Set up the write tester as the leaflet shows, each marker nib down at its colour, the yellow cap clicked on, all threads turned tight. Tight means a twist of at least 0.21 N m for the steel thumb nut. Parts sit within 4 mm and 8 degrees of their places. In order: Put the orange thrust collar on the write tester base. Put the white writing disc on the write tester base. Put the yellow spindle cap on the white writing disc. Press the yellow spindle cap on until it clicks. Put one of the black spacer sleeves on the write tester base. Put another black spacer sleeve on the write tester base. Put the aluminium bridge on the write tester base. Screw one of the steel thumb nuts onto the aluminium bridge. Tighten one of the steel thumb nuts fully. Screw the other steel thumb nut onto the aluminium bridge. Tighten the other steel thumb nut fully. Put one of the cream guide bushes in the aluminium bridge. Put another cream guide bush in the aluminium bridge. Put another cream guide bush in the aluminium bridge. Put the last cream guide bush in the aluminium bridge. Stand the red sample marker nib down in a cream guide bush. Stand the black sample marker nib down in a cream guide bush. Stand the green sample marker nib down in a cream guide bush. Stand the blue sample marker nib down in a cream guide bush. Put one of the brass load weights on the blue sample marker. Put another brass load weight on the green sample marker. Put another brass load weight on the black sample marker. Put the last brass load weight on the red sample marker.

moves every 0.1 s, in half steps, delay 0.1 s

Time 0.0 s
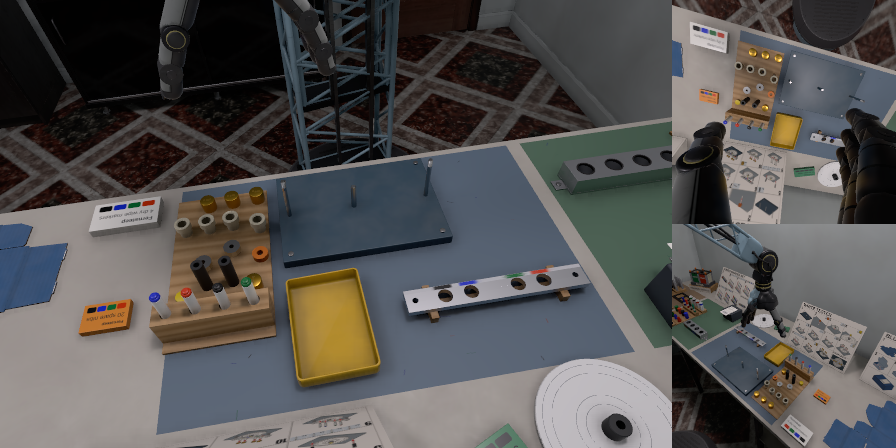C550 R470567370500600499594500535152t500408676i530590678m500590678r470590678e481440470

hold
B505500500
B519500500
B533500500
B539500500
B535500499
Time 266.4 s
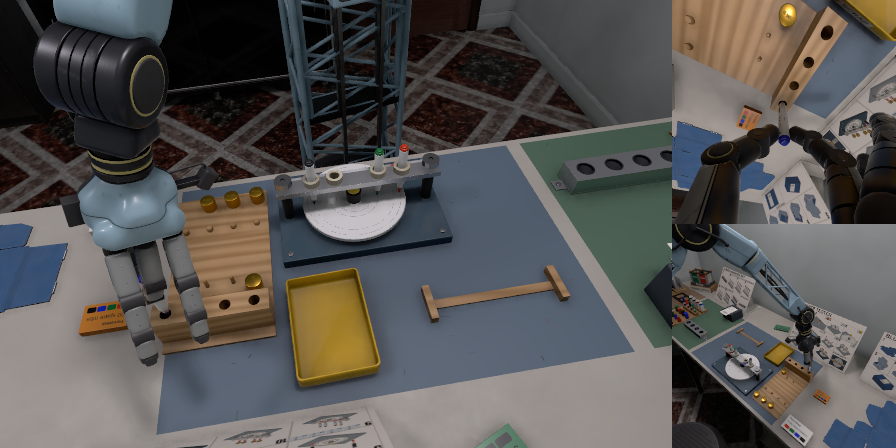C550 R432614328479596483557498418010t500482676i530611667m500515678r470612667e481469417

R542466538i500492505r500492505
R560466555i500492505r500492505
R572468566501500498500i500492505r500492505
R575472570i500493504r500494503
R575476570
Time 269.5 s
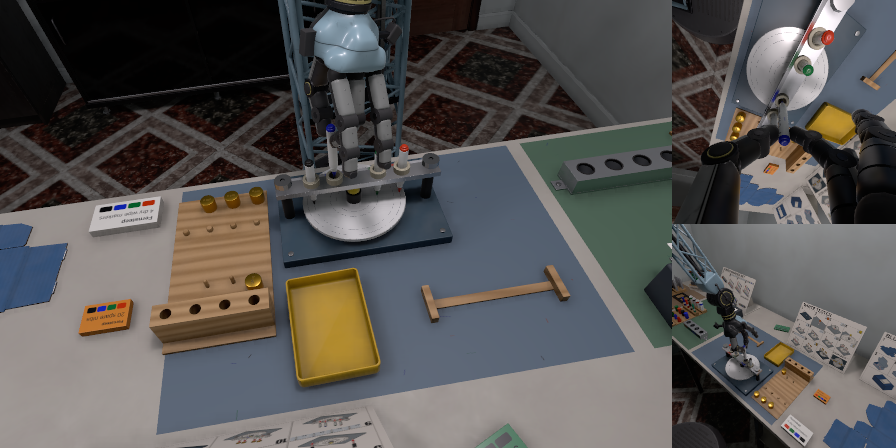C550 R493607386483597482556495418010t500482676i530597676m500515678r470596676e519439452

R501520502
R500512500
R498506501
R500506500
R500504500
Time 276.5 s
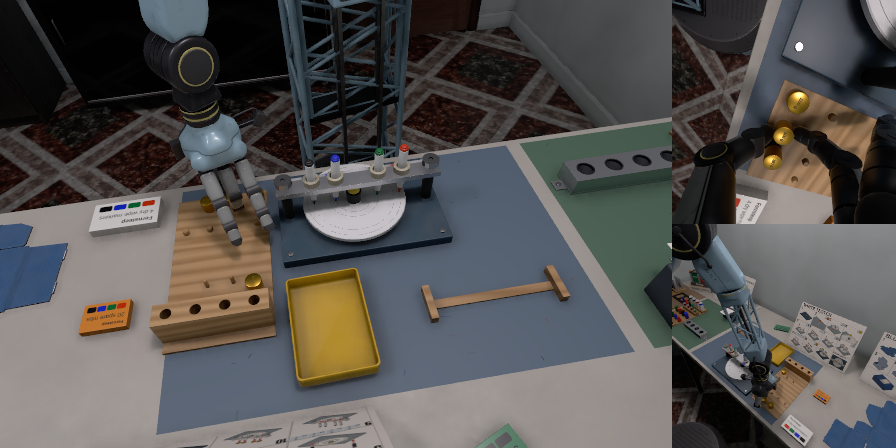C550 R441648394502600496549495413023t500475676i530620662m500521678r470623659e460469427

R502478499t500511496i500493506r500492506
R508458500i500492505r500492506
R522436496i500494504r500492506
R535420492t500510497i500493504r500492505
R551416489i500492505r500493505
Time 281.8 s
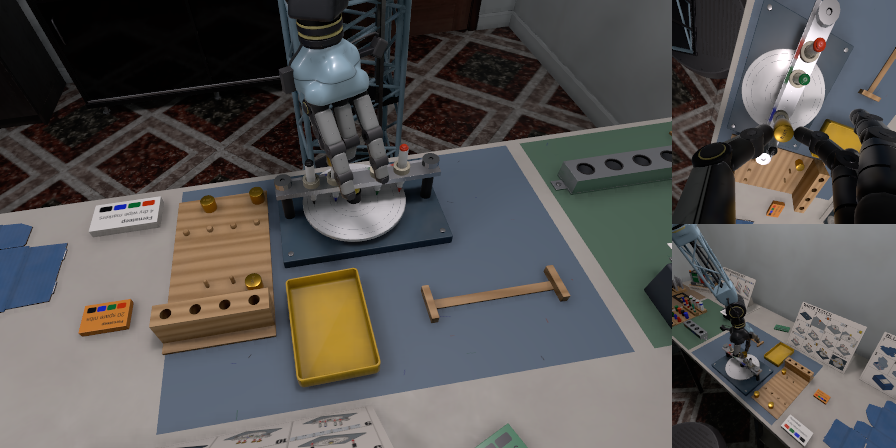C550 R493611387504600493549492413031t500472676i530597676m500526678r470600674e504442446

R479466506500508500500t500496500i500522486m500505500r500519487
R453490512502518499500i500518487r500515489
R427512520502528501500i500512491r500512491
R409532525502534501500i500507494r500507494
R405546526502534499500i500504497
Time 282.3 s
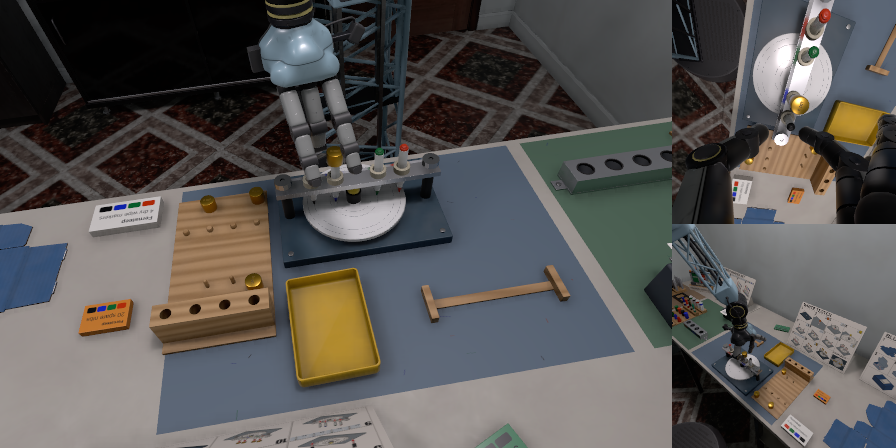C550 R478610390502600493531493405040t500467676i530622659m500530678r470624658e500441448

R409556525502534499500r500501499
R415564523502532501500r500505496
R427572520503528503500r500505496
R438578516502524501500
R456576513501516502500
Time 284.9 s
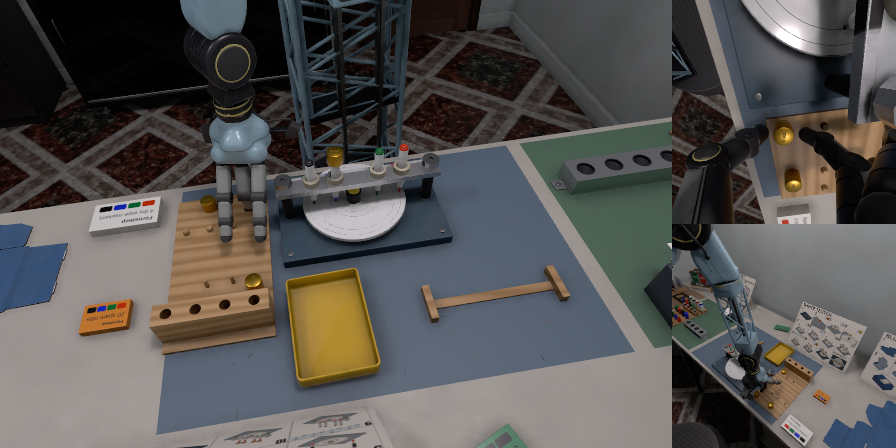C550 R453648397499600496499496400039t500468676i530625657m500530678r470623658e470468423

R500500500500500500500t500511500m500490500
Rt500502500i500499501m500496499r500501499
Rt500505498i500494505m500491497r500498502
Rt500509496i500493506m500485494r500494505
R500496500i500492506r500491507
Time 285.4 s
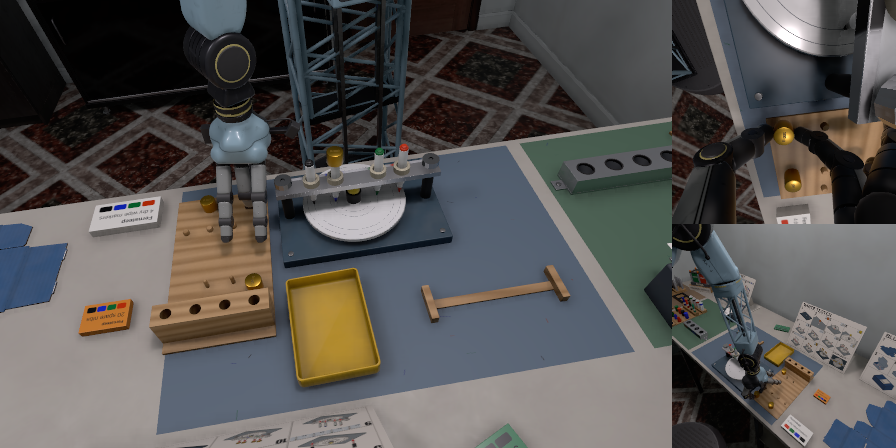C550 R453648397499600496499496400024t500475676i530622659m500522677r470622660e470468423

R502474499t500510497i500492506m500485495r500491507
R506450500i500492506r500494504
R518424499i500492505r500498502
R532408497i500492505
R548406492i500492505r500501499
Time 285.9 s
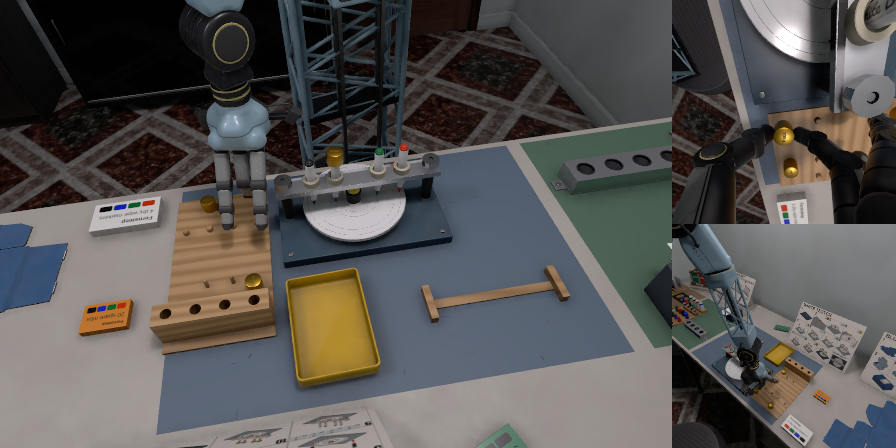C550 R455636396499600495499495400022t500475675i530609668m500521677r470608671e481456432

R562412490i500492505r500499501e599442544
R571422487i500492505r500496502e599450544
R578430487i500493504
R580436489
R583442486i500498501r500496502
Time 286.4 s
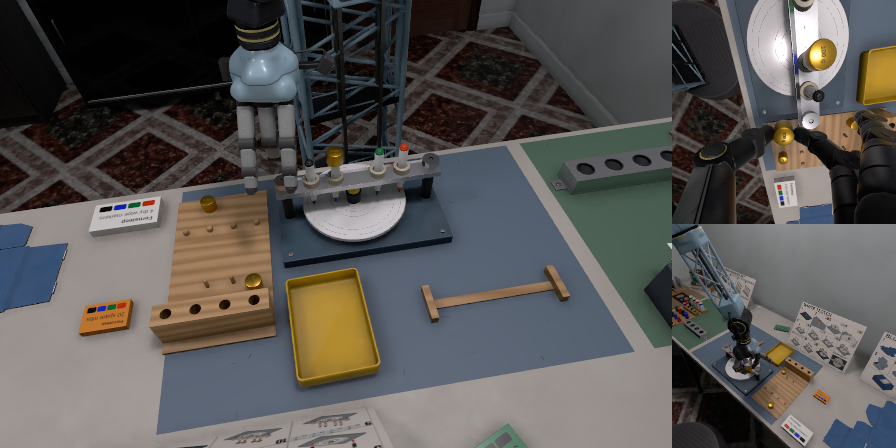C550 R473614394499600495499495400022t500475675i530598675m500521677r470604672e505442445

R590450486r500495502
R596454486
R595464484i500499500r500496502
R594478485r500495502
R578500487
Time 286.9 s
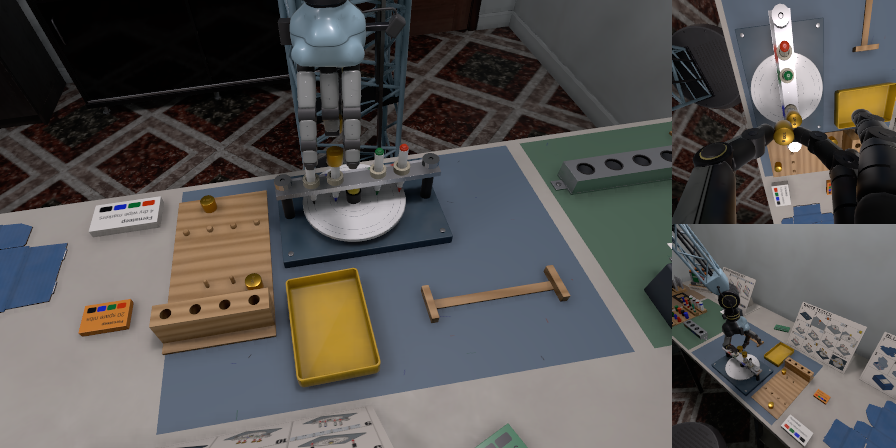C550 R498602391499600495499495400022t500475675i530596676m500521677r470598675e520437456

R556518492i500499500
R530526495
R510526497
R500514500
R498504501
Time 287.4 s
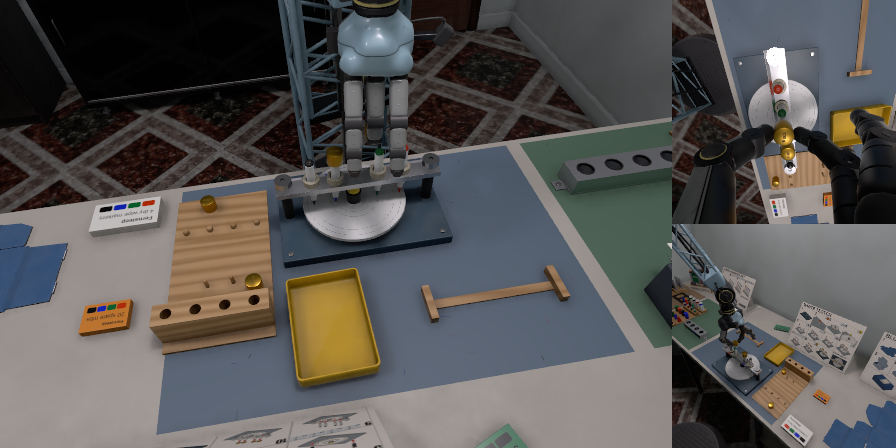C550 R509607389499600496499496400022t500475675i530595676m500521677r470594676e524440451

hold
hold
hold
hold
hold
R511504501
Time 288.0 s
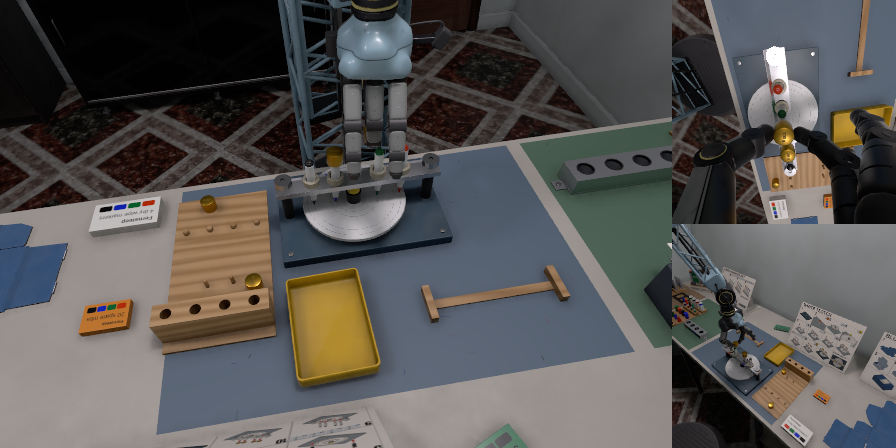C550 R509607389500600496499496400022t500475675i530595676m500521677r470594676e523440451

R520508503500502500500
R517516501
R506522500
R498526501
R498524501
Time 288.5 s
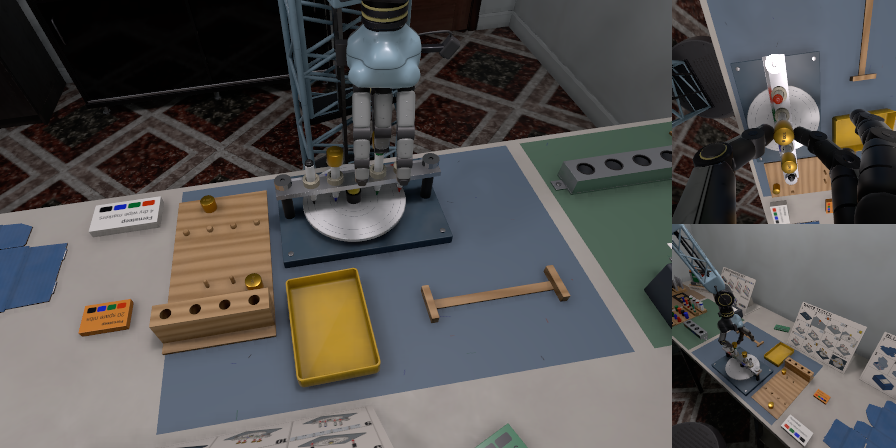C550 R512612390500600496498496400022t500475675i530595676m500521677r470594676e525442447

R501518502
R501510502
R498506501
R498506499
R500504500
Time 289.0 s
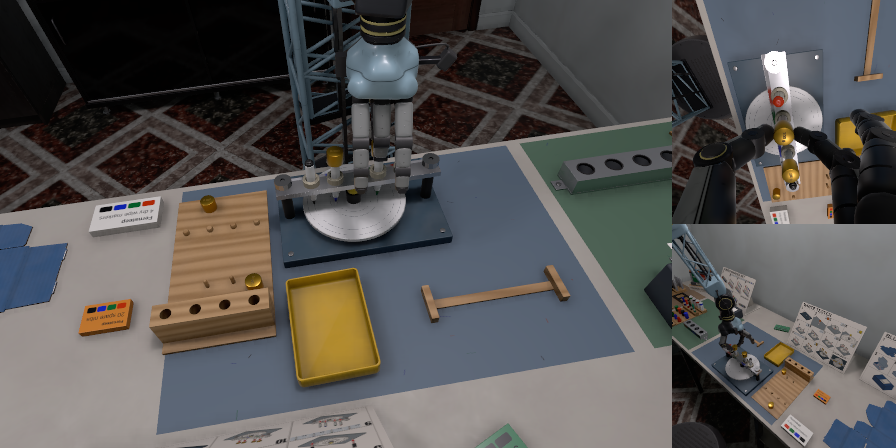C550 R512615390500600496498496400022t500475675i530595676m500521677r470594676e524444444

hold
hold
hold
R500500500
R500502500
hold
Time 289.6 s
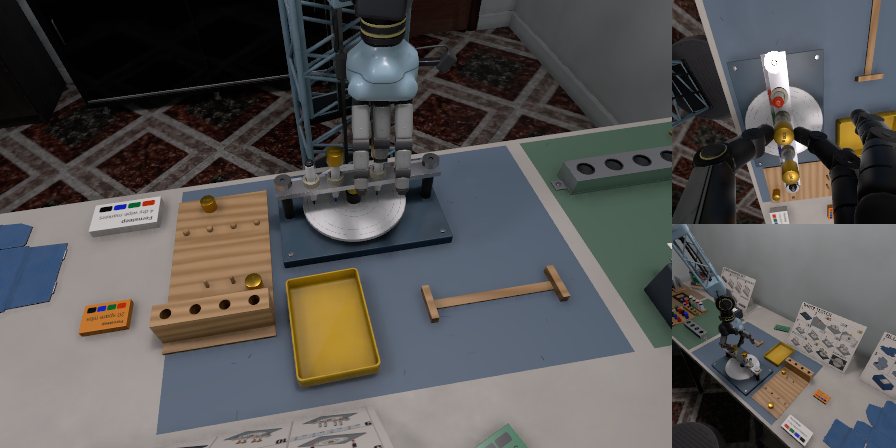C550 R512616390500600496498496400022t500475675i530595676m500521677r470594676e524444444

hold
hold
R500500500500498500500t500507498m500489497
Rt500502499m500496499
Rt500499500m500501500
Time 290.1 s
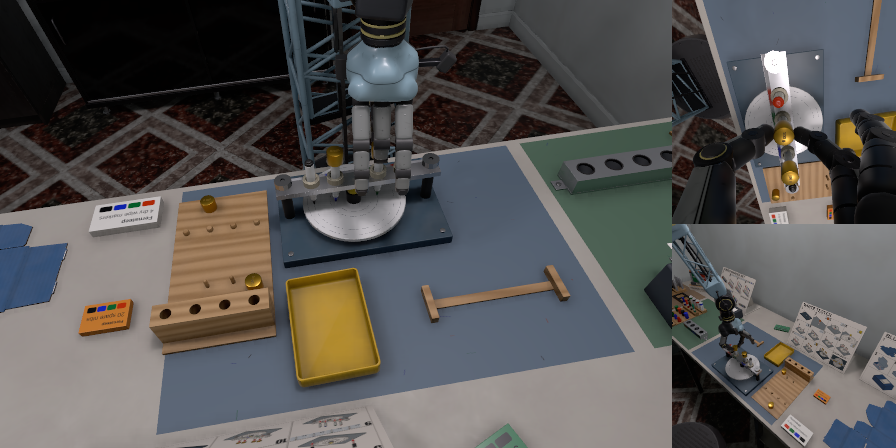C550 R512616390500600496499496400025t500475675i530595676m500522678r470594676e524444444

hold
Rt500499500
R500498500t500499500m500500499
R500480500500502500500t500497500m500503500
R498460501t500493500i500510495m500507500r500510495
R492456502i500519489r500517491
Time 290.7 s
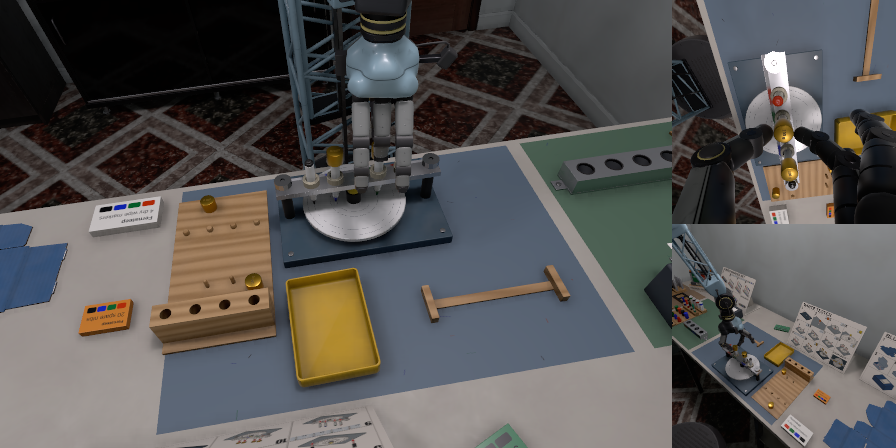C550 R512611390500600495499495400032t500471675i530597675m500526678r470596675e524442448

R482466501t500496500i500520488r500517490
R450482500i500518488r500516489
R420496503i500511492r500513490
R399508505i500507494
R395516504i500504496r500506496e449512475
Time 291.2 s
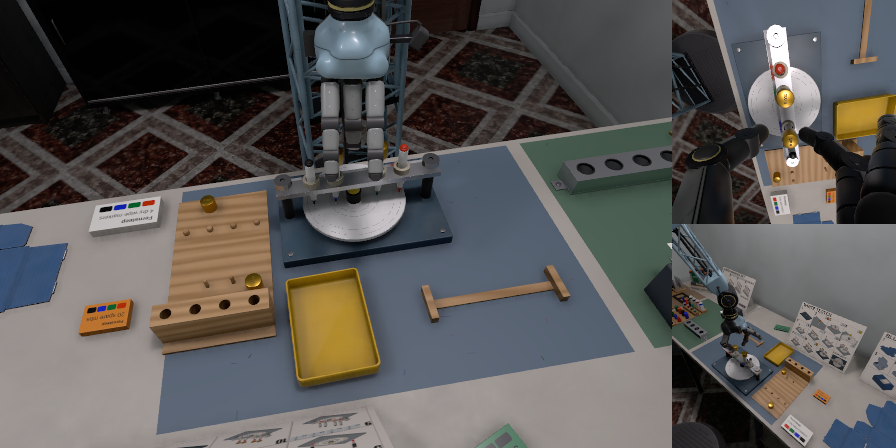C550 R496607390500600496499496400039t500467675i530622660m500530678r470620660e516440450

R393520505r500504497e447516470
R393522507
R393526507500500500500
R393530507i500501500r500504497
R395534506r500503497
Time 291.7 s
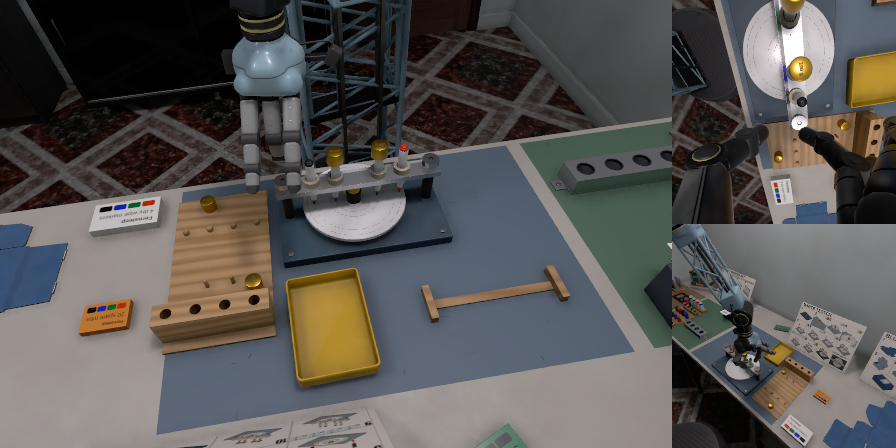C550 R467614391500600496499496400039t500467675i530625657m500530678r470622660e499445441

R397538505r500503497
R399542505
R402546506
R408554506
R418560505
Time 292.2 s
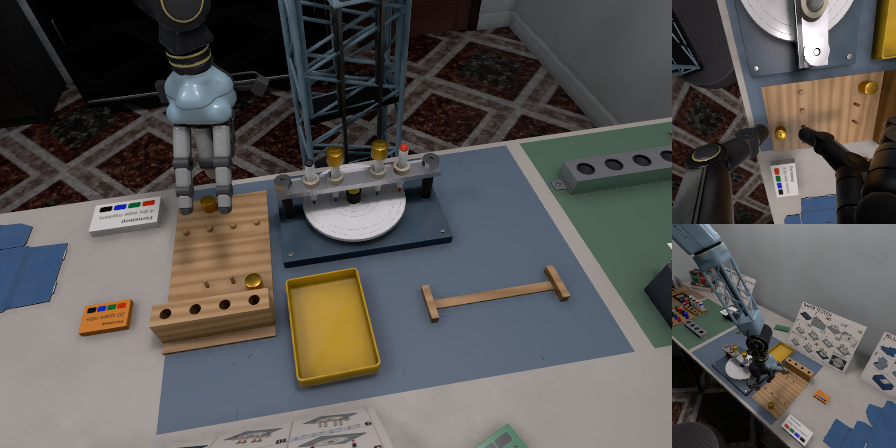C550 R439626392500600496499496400040t500467675i530625657m500530678r470624657e478456433

R438562504
R461558503
R482544501
R496528499
R501514502
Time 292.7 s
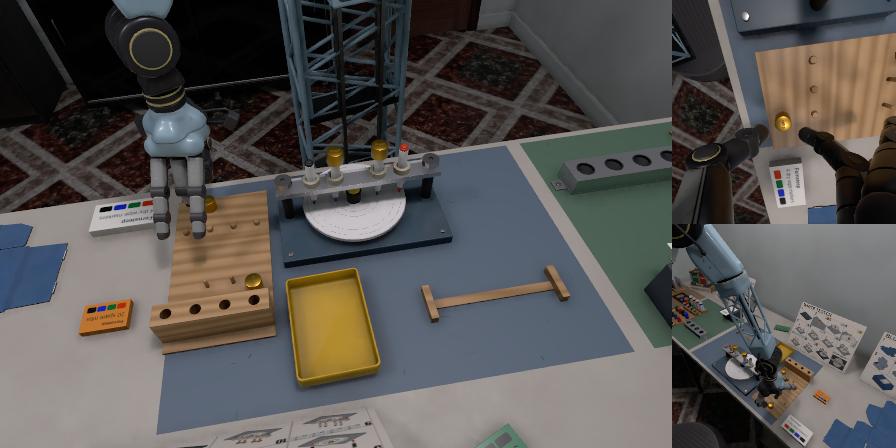C550 R429640392500600496499496400040t500467675i530625657m500530678r470624657e465466428

hold
hold
R502498499
hold
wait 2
R500518500
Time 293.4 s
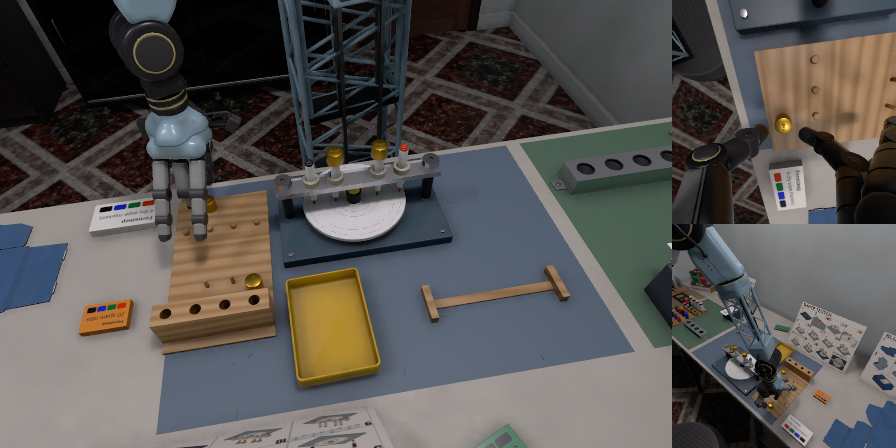C550 R430640392500600496499496400040t500467675i530625657m500530678r470624657e465466428

R499534498
R499538498
R500528500
R501514502
hold
